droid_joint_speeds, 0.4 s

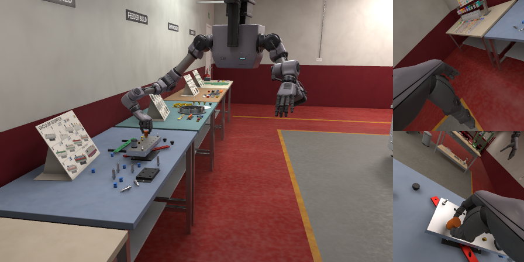R joints 6 40 78 77 -93 -101, 370 -453 120, 1 0 -100, -5 100 0, 11, tips 15 27 125, 22 64 126, 5 43 74, -11 40 66, -27 37 59. L joints 10 29 120 26 -90 14, 499 375 336, 0 0 -100, -100 0 0, 96, tips 15 12 123, 26 -105 124, 5 -106 125, -16 -106 122, -40 -102 103. Torso joints 689. Base. Camera 2029 629 615, -89 -40 -24, -41 91 1

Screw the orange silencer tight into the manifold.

[-0.84, 0.35, 0.70, 0.04, 1.62, 1.83, 1.00, 0.006, 0.032, -0.012, -0.003, -0.033, -0.015, 0.000, -0.001, -0.011, 0.001, -0.001, -0.009, 0.001, 0.000, -0.007, 0.01, 0.00, -0.01, 0.00, 0.00, 0.00, 0.00, 0.000, 0.000, 0.000, 0.000, 0.000, 0.000, 0.000, 0.000, 0.000, 0.000, 0.000, 0.000, 0.000, 0.000, 0.000, 0.000, 0.000, 0.000, 0.000]
